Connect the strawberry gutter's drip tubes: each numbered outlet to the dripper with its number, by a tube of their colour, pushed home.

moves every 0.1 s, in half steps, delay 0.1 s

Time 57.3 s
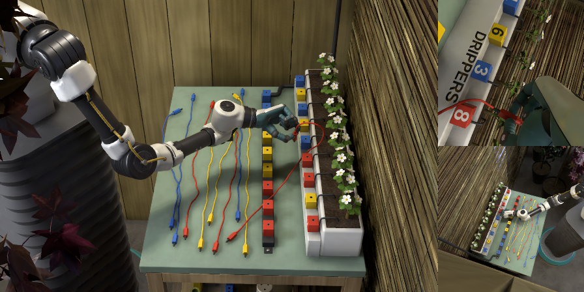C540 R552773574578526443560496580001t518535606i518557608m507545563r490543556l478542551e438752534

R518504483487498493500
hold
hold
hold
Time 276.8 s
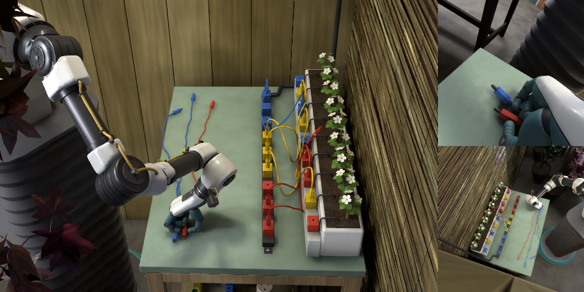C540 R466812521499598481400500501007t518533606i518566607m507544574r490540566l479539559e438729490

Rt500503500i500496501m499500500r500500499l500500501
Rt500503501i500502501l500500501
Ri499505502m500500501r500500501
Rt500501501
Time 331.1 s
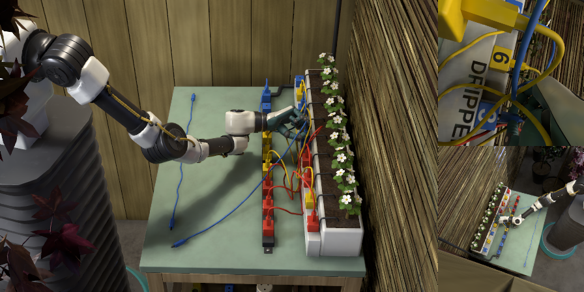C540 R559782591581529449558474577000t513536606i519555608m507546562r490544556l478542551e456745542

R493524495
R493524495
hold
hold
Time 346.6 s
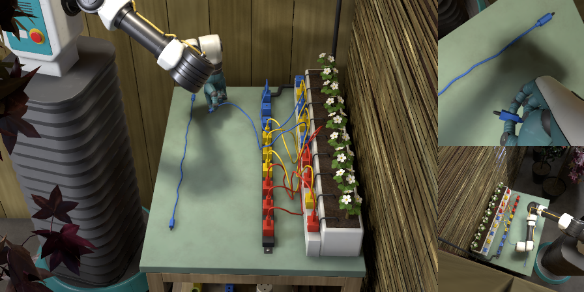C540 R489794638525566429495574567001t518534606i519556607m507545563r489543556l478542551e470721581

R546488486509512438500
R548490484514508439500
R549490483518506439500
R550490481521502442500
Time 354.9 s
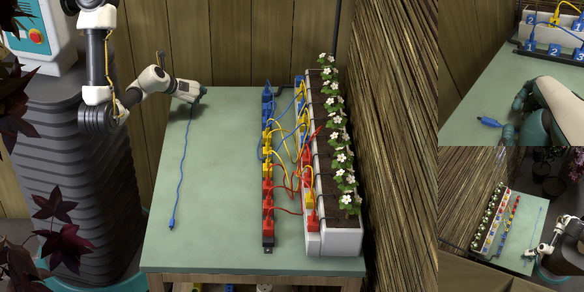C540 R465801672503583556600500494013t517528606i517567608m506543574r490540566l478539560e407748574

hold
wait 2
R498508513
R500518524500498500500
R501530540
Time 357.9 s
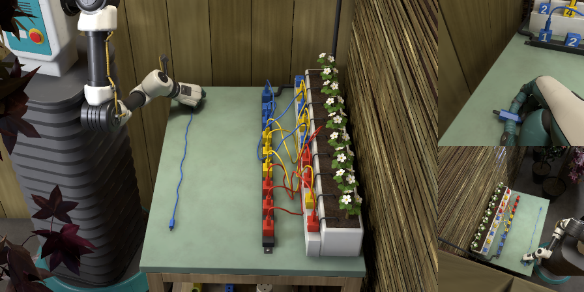C540 R465809679502583556600500496000t517535606i519556607m506543566r490540559l479540553e406752582

R496454468t501510495i501490495m500500497l500501498
R498464472m500501498r500501497l500501498
R499478484r500501498
R499490494
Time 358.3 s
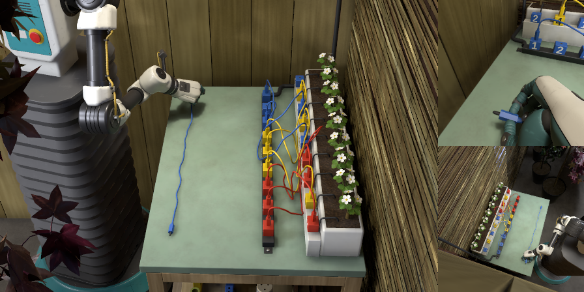C540 R465802673502583556600500497001t517534607i519556607m506544563r490542556l478541551e407748575

hold
hold
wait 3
R499500502
hold
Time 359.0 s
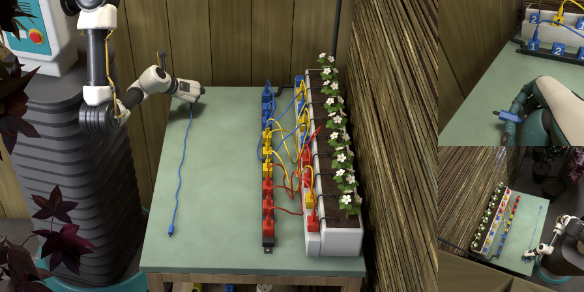C540 R465802673502583556600500496002t517534607i519556607m506544563r490542556l478541551e407748575

hold
hold
R505478503491496496500
R515456503481492489500
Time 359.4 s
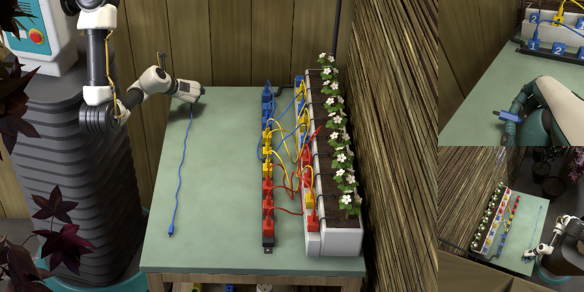C540 R465801673502584555600499497002t517534607i519556607m506544563r490542556l478541551e408748575

R535428505468484483500t502512493i502489494m500501500r500501500
R556414507457478477500t502511494i502490495
R580408512449474472500t502512493i502489494
R594416512447474471500t502514492i503487493
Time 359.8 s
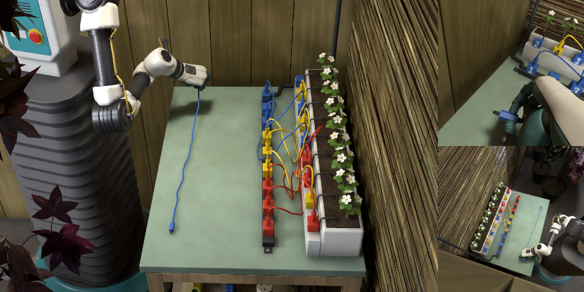C540 R476786673509594532598486513002t517534606i519556607m506545563r490543556l478541551e423749578

R604426512447474471500t502517490i503485491
R607434511447474471500t503519488i504484489
R612442510447474471500t503521487i504482488
R614448511449474469500t504522485i505480486
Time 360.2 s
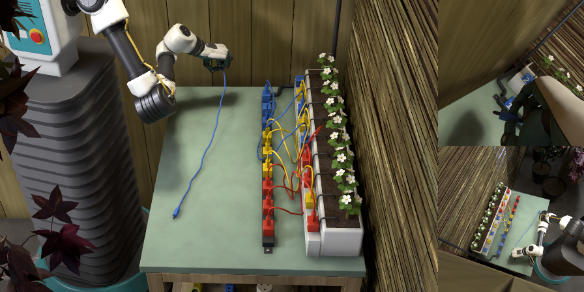C540 R498773673526597500590476538001t517535606i519556607m506545563r490543556l478541551e453740584

R617456511449474469500
R617466511447474471500
R620474510447474471500
R622482510447474471500
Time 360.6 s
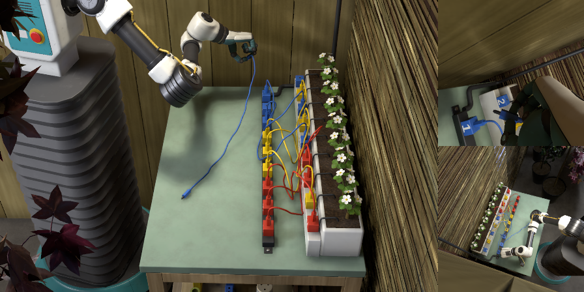C540 R523766674546584473576478561001t517535606i519556607m506545563r490543556l478541551e466733593

R624496508449472469500
R622512507449472469500
R611532505450472470500
R599548506452474471500
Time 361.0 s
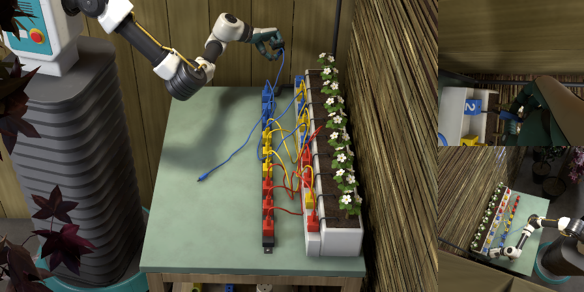C540 R549767675567561458560489580001t518535606i519556607m506545563r490543556l478541551e466737604

R571552503460478477500
R542544503473484483500
R516524501487490491500
Rt502520487i504481487m500500499
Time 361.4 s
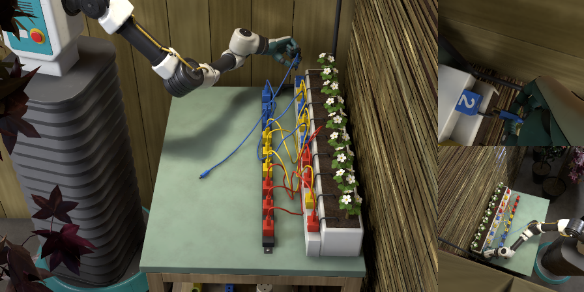C540 R560775675578543455550500587001t518535606i519556607m506545563r490543556l478541551e464742612

Rt502516491i503485491r499501499l500501499
R496498499t501511494i502488494m500501498r499501498
Rt502509495i502490495m500500499r500501499
hold
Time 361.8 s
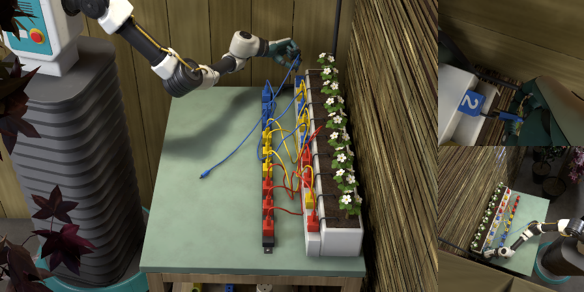C540 R560775675579542455549500587002t516535606i522556608m506546561r490544555l478542550e463742612

Rt502510494m500499501l500500501
R496496499
hold
hold
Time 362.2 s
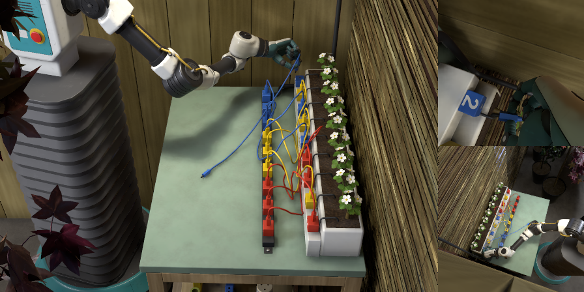C540 R560775675579542455549500587001t516535606i522556608m506545562r490544555l477542551e463742612

R497496500
hold
Rt503510494r500499501
R500496500502500497500
R503498500507500493500
R504500498515502486500
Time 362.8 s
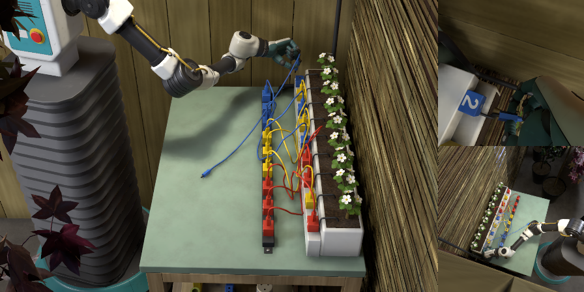C540 R560775675579542456549498587001t517535606i522556608m506545562r490543556l478542551e463742612

R507504497523502477500
R507510497523500477500
R506516499517500483500
R502516501510500490500
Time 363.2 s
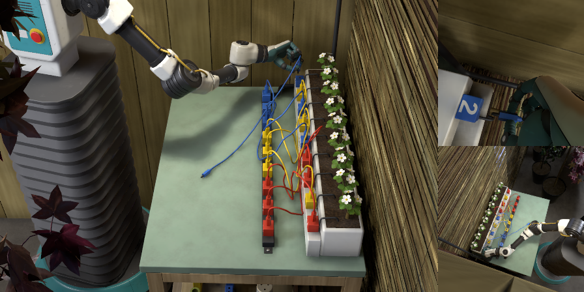C540 R562776674584537461549480585001t517534606i522556608m506545562r490543556l478542551e462743612

R499516502t504511494
R497514500
R498512499
R498508499
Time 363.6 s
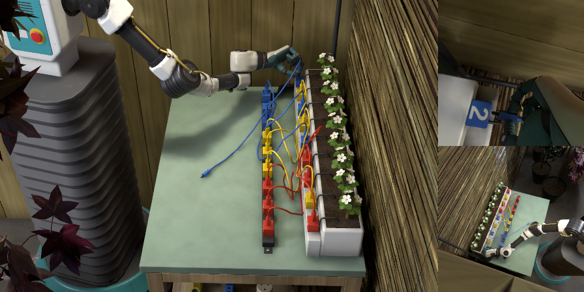C540 R562780675585535461548476584001t518534606i522556608m506545562r490543556l478542551e462743614

R497508498t503513493i500488493
R498508499t504515491i500486491
Rt504517490i502485491
Rt505519488i504483489
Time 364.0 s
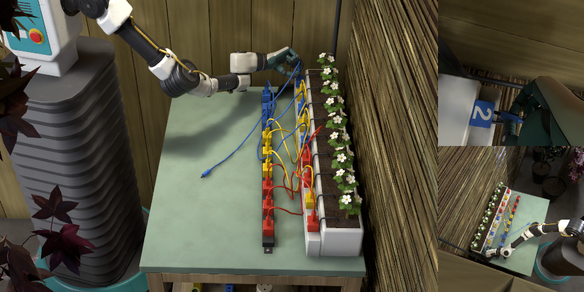C540 R562780674585535462548476584001t517535606i519556607m506545562r490543556l478542551e461743614

R497506500t505521487i504481488
Rt505522486i504481487
R497504500
R497500500
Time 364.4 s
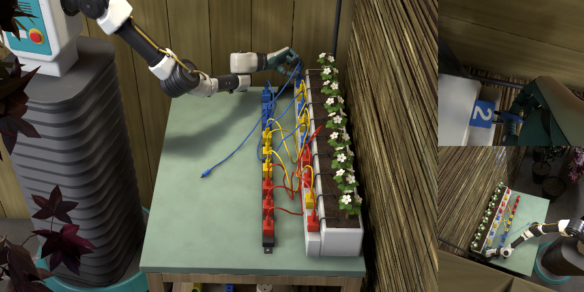C540 R562781674585535462548476584000t517535605i519556607m506545562r490543556l478542551e461743614

R497494500
R497484500
R497474500
R497472500t504518489i503483490r499501499
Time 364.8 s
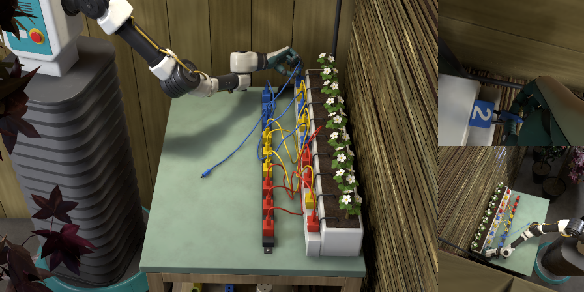C540 R562779674585536462548476584000t518535606i519556607m506545562r490543556l478542551e462743613

R497478500t503514493i502487493m500501499r499501498l500500499
R497486500t503510495i502491495
Rt502510495r500500499l501500500
Ri500490494m500500501r500500501
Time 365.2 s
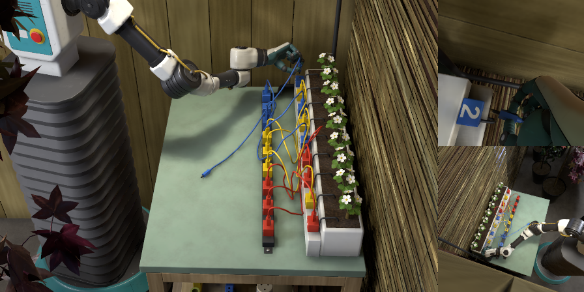C540 R562776674585535461548476584002t519534606i521556608m506546561r489544554l477542550e462742612

hold
hold
hold
hold
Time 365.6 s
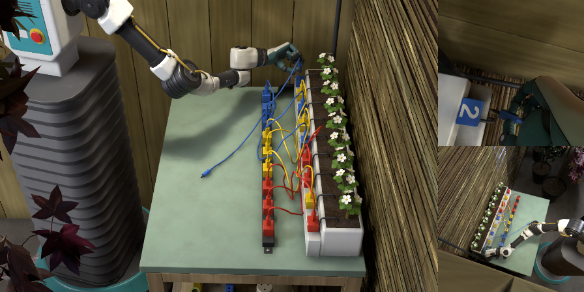C540 R562776674585535461548476584002t519534606i520556607m506546562r490544555l478542551e462742612

R497500500494500505500
R500504500485500511500
R500510500476498517500
R499514502472498519500
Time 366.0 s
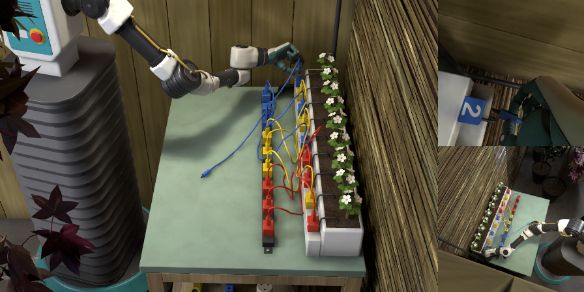C540 R563777674583537459549484586002t519534606i520556607m506546562r490544555l478542551e462743613

R499516502480500515500
R499514502490500508500
R498508499
R497508498t502512493
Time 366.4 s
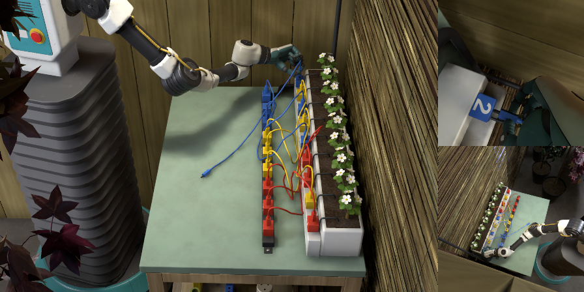C540 R563781674581539455549499587002t519534606i520556607m506546562r490544555l478542551e462743616

Rt502514492i501487493
Rt502517490i502485491
Rt502519489i502483489
Rt503521487i503481487
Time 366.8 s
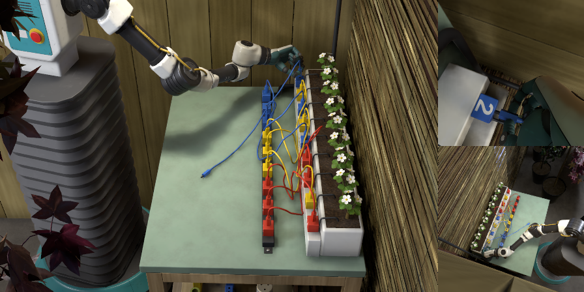C540 R563781674581539455549499587002t518534606i519556607m506546562r490544555l478542551e462743616

Rt504522485i504480486
hold
R496504499
R496508499502500501500t504522486
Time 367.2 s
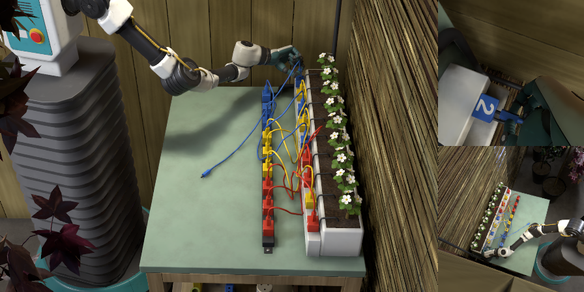C540 R563781674580539455549499587001t518535606i519556607m506546562r490544555l478542551e462743616

R497514498503500502500
R498518496503500502500
R496522495505500503500
R495524497
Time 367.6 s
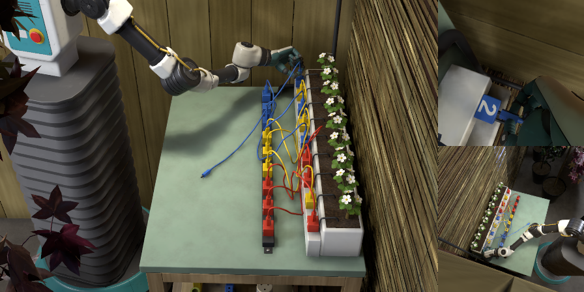C540 R563782674580540456549497587001t518535606i519556607m506546562r490544555l478542551e462743616

R496524495503500502500
R495520497
R493518495t504521486i505479485
hold
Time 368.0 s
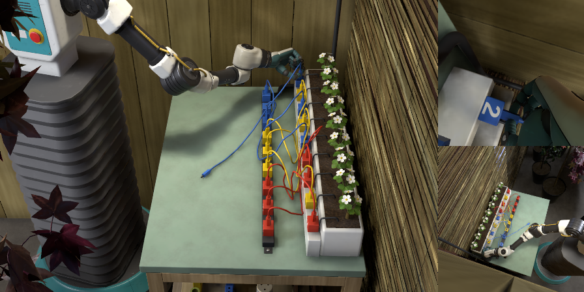C540 R563784674580541457549496587001t517536605i519557607m506546562r490544555l478542551e462743617

hold
R495512497t502511494i502488493
R496506499t501500500i500499500
R496500499t500498500i498501500
R493494503t500495501i496503499
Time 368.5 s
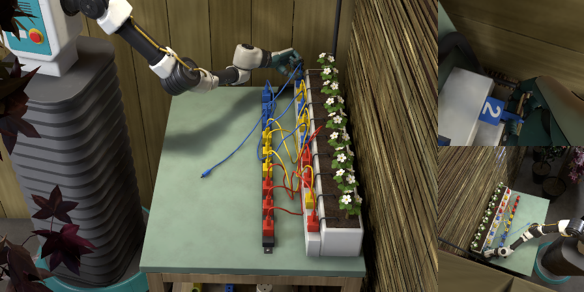C540 R563784674580542457549496587002t516535605i521558609m506546562r490544555l478542551e462743616

R484482509t501491501i499508499m500499503r500499502l500499501
R467470516500502500500t501492501i498509499m500498507r501497504l501497503
R445456523500506503500t501497500i499505500m500498507r500498507l501498506
R429446521500508510500i499501500m500499507r500500505l501499504
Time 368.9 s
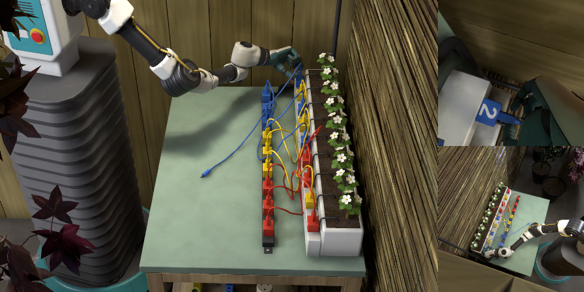C540 R559781676579543456550496587015t517526606i518567608m506544567r490541559l478540553e460744614

R416450512496510527500m500500505r500500503
R408464499490506542500r500500502l500500502
R407480493481492548500r500500502
R411490491474476548500m500500501r500500502
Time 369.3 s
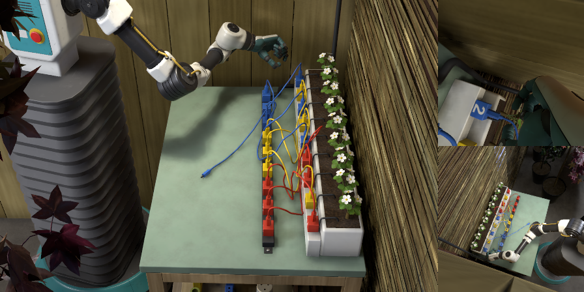C540 R542773677568555451553510584014t517527606i517567608m506543573r490541563l478540557e460744609

R415496492470464543500l500500502
R421496494469456537500r500499501
R426500494470452533500r500499501
R431504491469450530500l501499501
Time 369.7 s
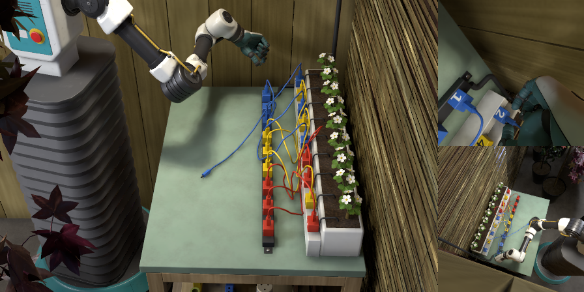C540 R526773676563564456523538589013t517527606i517567608m506543574r490541565l478540559e465738601

R430512485471448528500
R432518479471448528500
R433526470471452531500
R437534461469454534500
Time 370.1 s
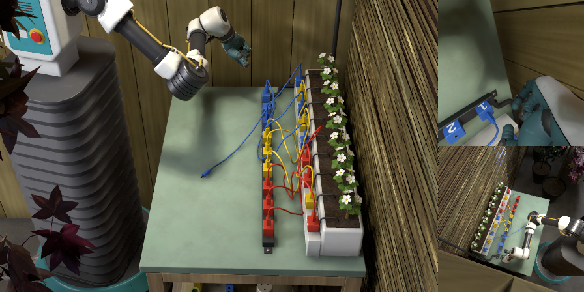C540 R512777673565568466483557580013t517527606i517567608m506543574r490540566l479539560e471728594

R438540449468456536500
R438544439467458540500
R436548428467464543500
R438548418467468548500
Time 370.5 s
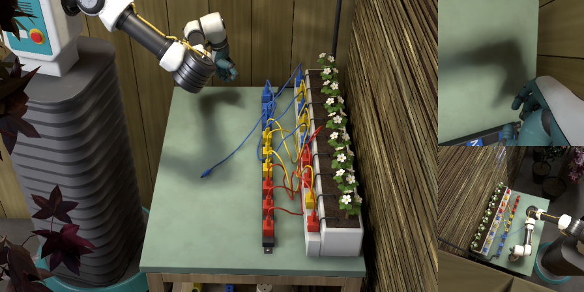C540 R499785662557576468447563556013t517527606i517567608m506543574r490540566l479539560e476717589

R440546407467474550500
R443540399469480551500
R445532393471488553500
R449524391472496554500
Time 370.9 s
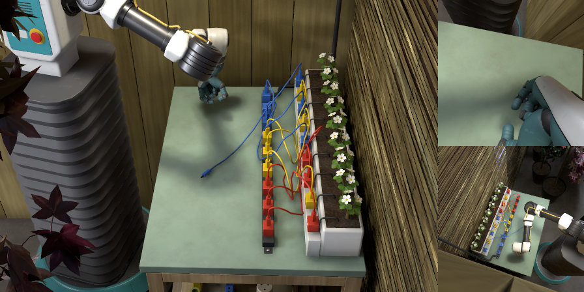C540 R486795643536584459419550531013t517527606i517567608m506543574r490540566l479539560e481706587

R453516389474504555500
R457508387475512556500
R465498390481522555500
R477492394486532551500
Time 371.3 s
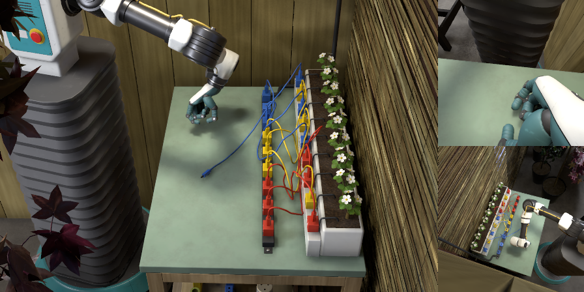C540 R475798620503583445406521527013t517527606i517567608m506543574r490540566l479539560e484698588

R499492400495544543500
R525496405502550528500
R553504410509548509500
R566512412511540495500
